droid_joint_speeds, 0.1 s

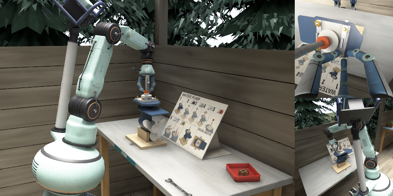R joints -27 5 94 -12 82 -38, 373 146 1013, -10 -19 -98, 36 91 -21, 20, tips 0 -17 147, 15 9 147, -15 9 147. Torso joints 141. Base. Camera -430 -1376 1313, 46 87 -20, 88 -47 0

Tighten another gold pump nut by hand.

[0.17, 0.10, -0.16, 0.13, 0.12, -2.19, 0.86, 0.000, 0.000, 0.000, 0.000, 0.000, 0.000, 0.000, 0.000, 0.000, 0.000, 0.000, 0.000, 0.00]
